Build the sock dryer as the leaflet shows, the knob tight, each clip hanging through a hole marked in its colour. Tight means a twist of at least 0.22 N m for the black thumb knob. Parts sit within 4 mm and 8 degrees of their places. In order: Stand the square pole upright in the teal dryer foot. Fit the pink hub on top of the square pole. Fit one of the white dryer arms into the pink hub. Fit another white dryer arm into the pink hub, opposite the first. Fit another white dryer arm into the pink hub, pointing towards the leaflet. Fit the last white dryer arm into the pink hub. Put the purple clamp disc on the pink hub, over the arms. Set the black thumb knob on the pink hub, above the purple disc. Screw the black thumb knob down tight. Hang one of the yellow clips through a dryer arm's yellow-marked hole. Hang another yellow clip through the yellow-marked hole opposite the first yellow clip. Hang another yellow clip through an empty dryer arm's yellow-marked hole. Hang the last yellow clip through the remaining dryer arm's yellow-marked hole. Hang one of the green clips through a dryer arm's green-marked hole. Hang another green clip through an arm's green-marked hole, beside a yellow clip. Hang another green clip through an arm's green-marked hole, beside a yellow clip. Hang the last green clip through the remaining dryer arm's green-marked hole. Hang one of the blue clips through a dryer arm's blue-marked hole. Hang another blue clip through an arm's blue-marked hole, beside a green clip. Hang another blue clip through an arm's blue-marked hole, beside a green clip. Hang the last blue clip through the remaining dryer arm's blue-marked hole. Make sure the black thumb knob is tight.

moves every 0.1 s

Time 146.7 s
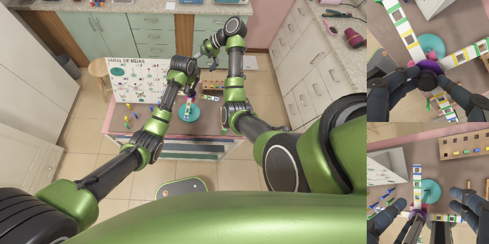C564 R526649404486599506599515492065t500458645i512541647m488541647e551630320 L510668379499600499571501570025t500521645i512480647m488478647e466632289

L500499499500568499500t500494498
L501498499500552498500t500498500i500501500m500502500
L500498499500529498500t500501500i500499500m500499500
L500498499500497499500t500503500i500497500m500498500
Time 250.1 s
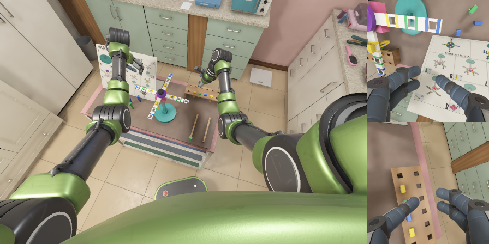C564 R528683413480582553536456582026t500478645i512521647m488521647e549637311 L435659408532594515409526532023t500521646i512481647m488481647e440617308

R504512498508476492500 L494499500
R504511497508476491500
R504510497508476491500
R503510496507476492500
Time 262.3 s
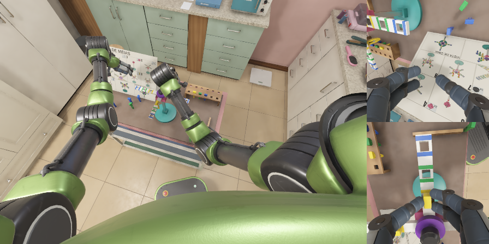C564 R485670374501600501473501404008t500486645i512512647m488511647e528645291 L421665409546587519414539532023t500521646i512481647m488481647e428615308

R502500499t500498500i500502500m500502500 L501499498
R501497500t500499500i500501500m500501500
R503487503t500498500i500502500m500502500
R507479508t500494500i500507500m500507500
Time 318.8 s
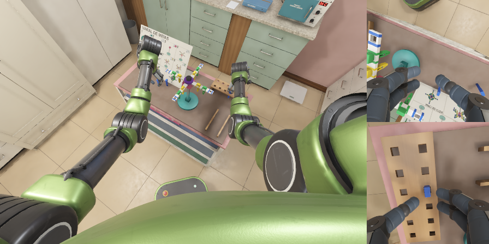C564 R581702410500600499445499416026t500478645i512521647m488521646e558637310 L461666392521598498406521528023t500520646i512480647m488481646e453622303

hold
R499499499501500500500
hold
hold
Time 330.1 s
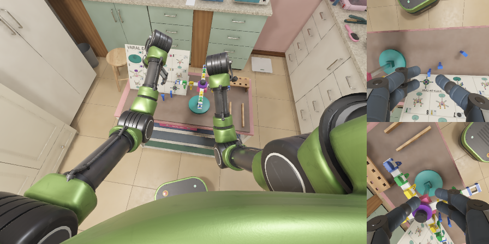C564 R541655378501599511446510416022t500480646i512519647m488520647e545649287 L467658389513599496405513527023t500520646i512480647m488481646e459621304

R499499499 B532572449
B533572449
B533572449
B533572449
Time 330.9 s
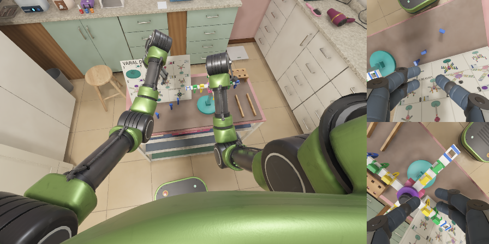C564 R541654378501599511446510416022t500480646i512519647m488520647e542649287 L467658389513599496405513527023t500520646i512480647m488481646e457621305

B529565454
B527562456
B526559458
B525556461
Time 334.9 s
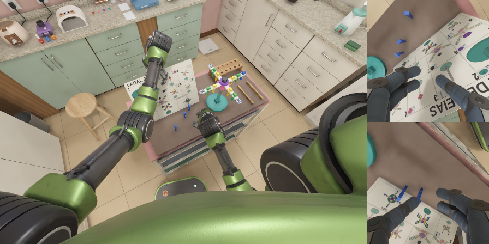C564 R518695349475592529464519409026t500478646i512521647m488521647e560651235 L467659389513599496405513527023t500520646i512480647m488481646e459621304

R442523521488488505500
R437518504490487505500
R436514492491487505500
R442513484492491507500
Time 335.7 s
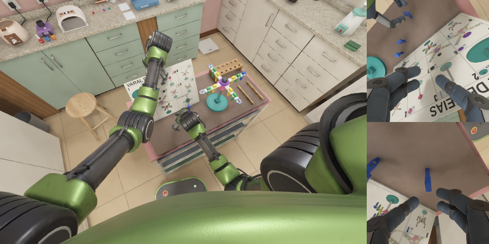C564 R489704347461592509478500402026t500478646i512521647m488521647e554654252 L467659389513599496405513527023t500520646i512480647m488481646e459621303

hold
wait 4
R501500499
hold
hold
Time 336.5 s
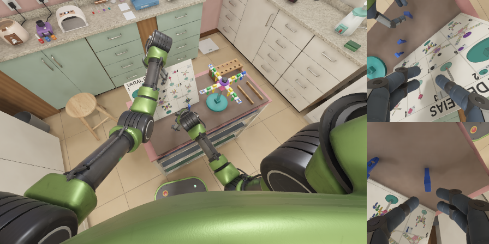C564 R489704347460591509478500402026t500478646i512521647m488521647e554654252 L467659389513599496405513527023t500520646i512480647m488481646e459621303

hold
R500509500
R500517500501500500500
R500523500
R500522499t500505500i500495500m500496500
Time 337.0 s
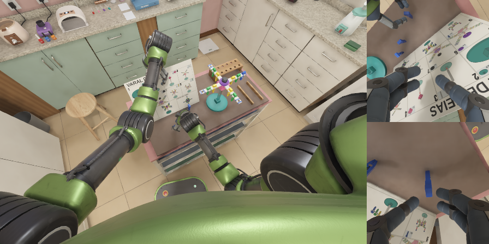C564 R489709348460591509478500402026t500478646i512521647m488521647e554654253 L467659389513599496405513527023t500520646i512480647m488481646e459621303

R499515498t500506500i500494500m500495500
R499508499t500506500m500495500
R499504499t500506500i500494500m500495500
R500502499t500506500i500494500m500495500
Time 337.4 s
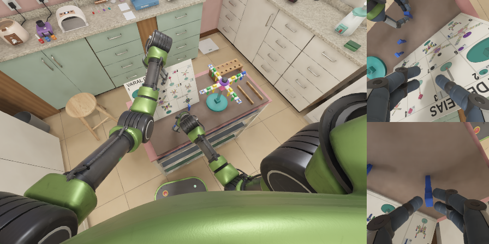C564 R489713348460591510478501402014t500484646i512515647m488516647e554654253 L467658389513599496405513527023t500520646i512480647m488481646e459621303

Rt500506500i500494500m500495500
R500501499t500501500i500494500m500495500
R500501499500501500500t500504498i500497498m500498499
R500500499t500507496i500495497m500496498
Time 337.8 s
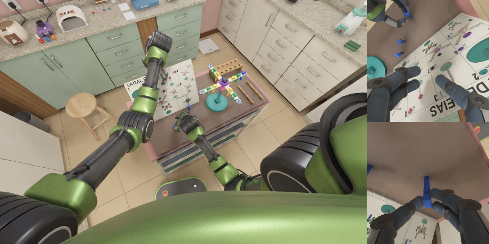C564 R489713348460591510478501402009t500486647i512511648m488513647e554654253 L467659389513599496405513527023t500520646i512480647m488481646e459621304

R500491499t500511495i500494497m500494497
R500482499i500493497
R499482499t500508497
hold
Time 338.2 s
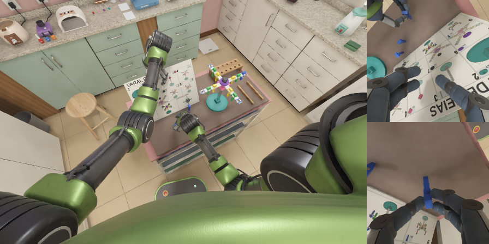C564 R489710347460591510477501403007t500488645i512512647m488513647e554654252 L467659389513599496405513527023t500520646i512480647m488481646e459621303

hold
R500498499
hold
hold
R519499494501505502500
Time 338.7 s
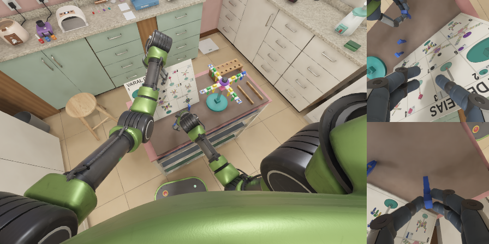C564 R489708347460591510477501403007t500488645i512512647m488513647e554654252 L467659389513599496405513527023t500520646i512480647m488481646e459621303

R538497489503510505500
R555490480506514508500
R558479473509515510500
R551464469511513510500
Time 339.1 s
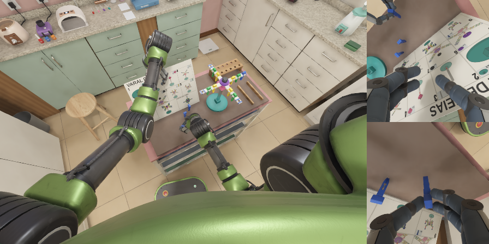C564 R502706343456588519465503406007t500488645i512512647m488513647e561652239 L467659389513599496405513527023t500520646i512480647m488481646e459621303

R540450469512510510500
R524438477512507508500
R511432489510505507500
R499435511506505505500
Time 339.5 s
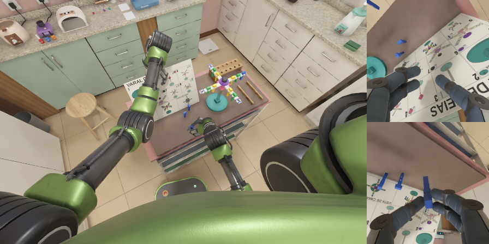C564 R512689336450580534456511411007t500488645i512512647m488513647e566646222 L467658389513599496405513527023t500520646i512480647m488481646e459621304

R492444533501505504500
R490460553496506503500
R491473565492507503500
R495483572489507502500
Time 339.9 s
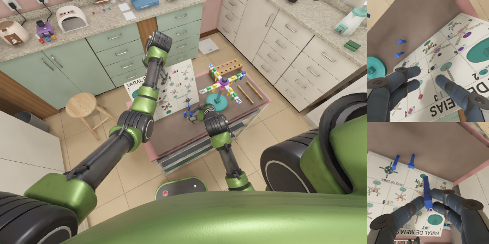C564 R510674350449578536450507414007t500488645i512512647m488513647e559651235 L467659389513599496405513527023t500520646i512480647m488481646e459621304

R501486574487506502500
R508485574487506501500
R514482572487506501500
R520479570487506501500
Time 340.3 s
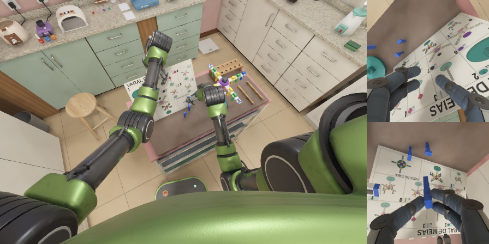C564 R512670373450582528444494417007t500488645i512512647m488513647e549654264 L467659389513599496405513527023t500520646i512480647m488481646e459621303

R525476567488506502500
R531472564488506502500
R535470560489506502500
R539467556489506501500
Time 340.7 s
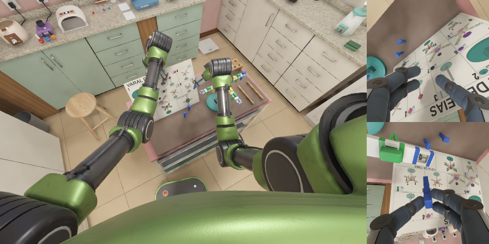C564 R521662394449584520439481423007t500488645i512512647m488513647e547648290 L467659388513599496405513527023t500520646i512480647m488481646e459621303

R542465553490507501500i500492497m500492497
R545463549490508501500
R548463547491510501500
R550465544492512500500
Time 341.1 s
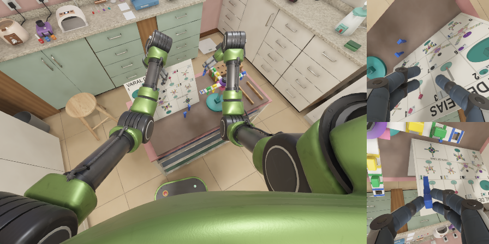C564 R535651410449585514434472431007t500488645i512512647m488513647e551637312 L467659388513599496405513527023t500520646i512480647m488481646e459621303

R550468543493514498500
R544479541495517495500
R533492539498520491500
R512511532503519487500
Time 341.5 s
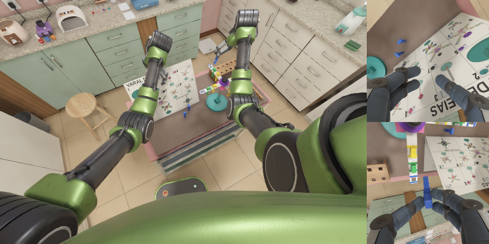C564 R549644424455587517422470445007t500488645i512512647m488513647e555624326 L467658388513599496405513527023t500520646i512480647m488481646e459621303

R491524524508517484500
R475531514512512483500
R469530507512507485500
R475521502509503489500
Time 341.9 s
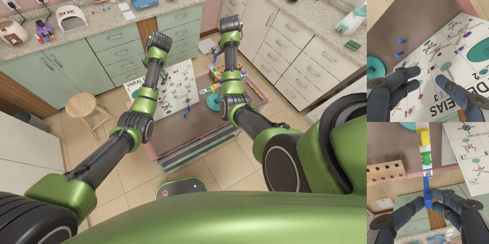C564 R546653431473591531411489456007t500488645i512512647m488513647e548626324 L467659388513599496405513527023t500520646i512480647m488481646e459621303

hold
R494504499503501498500
hold
R499500498501500500500
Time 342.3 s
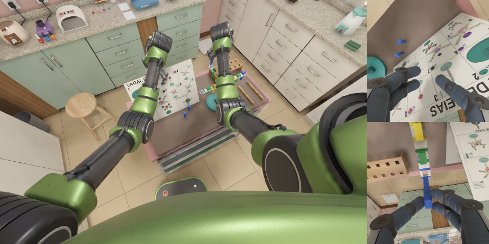C564 R543656432478591535410495457007t500488645i512512647m488513647e546628322 L467658388513599496405513527023t500520646i512480647m488481646e459621303

hold
hold
R499501497
R499503496499500500500
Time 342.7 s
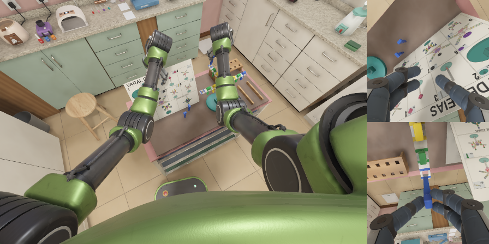C564 R543656432478591536410495457007t500488645i512512647m488513647e546629321 L467658388513599496405513527023t500520646i512480647m488481646e459621303

R500505497
R500505497
R500506498
R499506498
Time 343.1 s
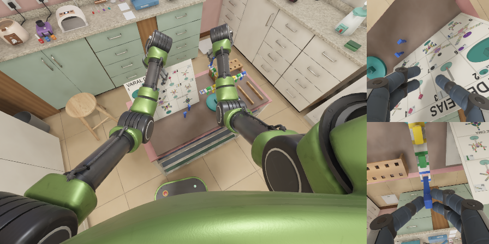C564 R543658431478591535410495457007t500488645i512512647m488513647e546629321 L467659388513599496405513527023t500520646i512480647m488481646e459621303

R499507499
R499506499
Rt500507498
hold
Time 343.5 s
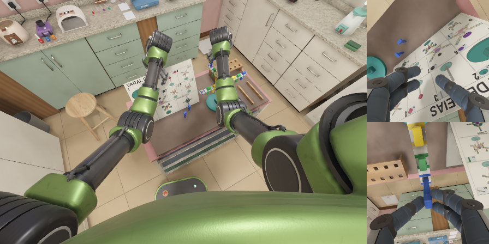C564 R543660431478591535410495457007t500488645i512512647m488513647e546629320 L467658388513599496405513527023t500520646i512480647m488481646e459621303

R499500498
hold
R499499498
hold
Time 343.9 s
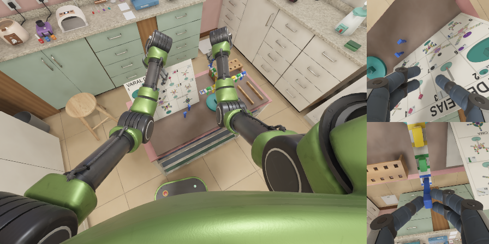C564 R543661431478591535410495457008t500488646i512512647m488513647e546630320 L467658388513599496405513527023t500520646i512480647m488481646e459621303

hold
hold
R499498498
hold
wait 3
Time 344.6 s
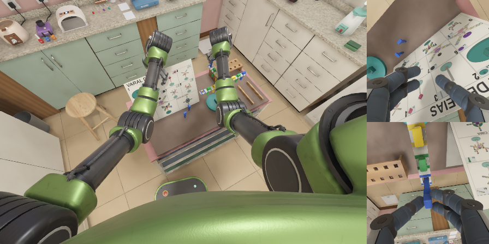C564 R543660431478591535410495457008t500488646i512512647m488513647e546630320 L467658388513599496405513527023t500520646i512480647m488481646e459621303

hold
R499505499501499499500 L490495501499499499500
R499512499501498498500 L481490503
R498519498 L474487505498498499500
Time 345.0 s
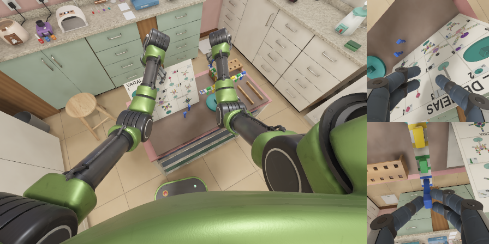C564 R543663431479591535410496456008t500488646i512512647m488513647e545630320 L464657389513599496405514527023t500520646i512480647m488481646e458620304

R498520497501499498500 L475487505
R499519497 L482491503499499499500
R499516498t500506498i500495498m500494498 L490495500
R500510498t500502499i500498499m500498499
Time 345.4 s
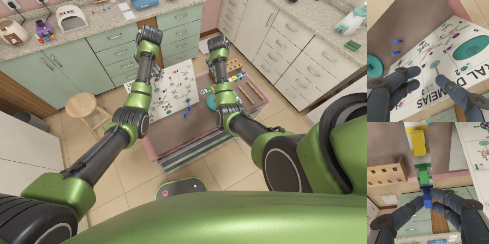C564 R543668431480591535411497455008t500487646i512512647m488513647e546632318 L459655390514599494404515525023t500520646i512480647m488481646e455619306

R500504498t500499500i500501500m500501500
Rt500498500i500502500m500502500
R499496498t500499500i500501500m500501500
R495487496500499500500t500499500i500501500m500501500
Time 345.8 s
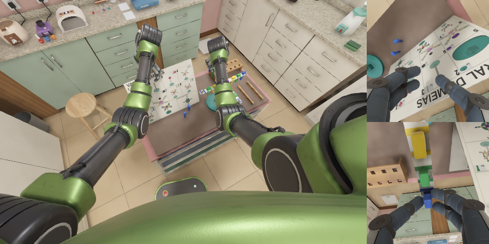C564 R543669431480591535411497455012t500485646i512514647m488514647e545632318 L459654390514599495404515525023t500520646i512480647m488481646e455619306

R489478492499498499500t500494500i500506500m500506500
R477480479497496498500t500492500i500507500m500508500
R466490466494495496500m500506500
R463508453492495496500
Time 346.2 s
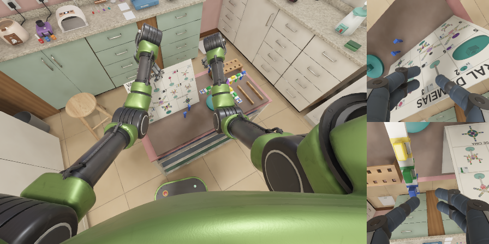C564 R536665424481593531412498452025t500478646i512520647m488521647e543633316 L459654390514599494404515525023t500520646i512480647m488481646e455619305

R465521448491495496500
R466530446491496497500
R465533447491496498500
R461532449491495499500
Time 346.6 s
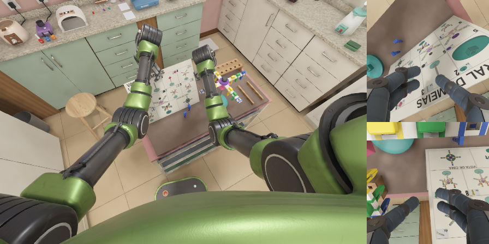C564 R525674408483596521415496448026t500477646i512521647m488521647e540640306 L459654390514599495405515525023t500520646i512480647m488481646e455619306

R457530451491494499500
R454531454491495498500
R456534456491496496500
R466544461490498493500
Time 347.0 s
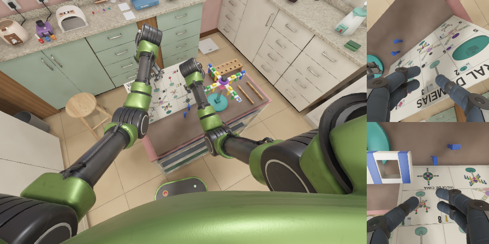C564 R511684393484598511417493444026t500477646i512521647m488521647e536644298 L459654390514599495405515525023t500520646i512480647m488481646e455619306

R478552466490501489500
R494553475491503488500
R504547482492504488500
R508532489495503492500
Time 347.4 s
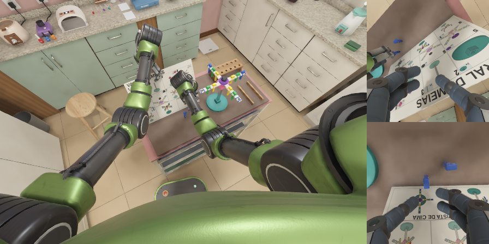C564 R509701385497600501415498447026t500477646i512521647m488521647e533644296 L459654390514599495405515525023t500520646i512480647m488481646e455619306

hold
hold
R501500498500500499500
R500499499
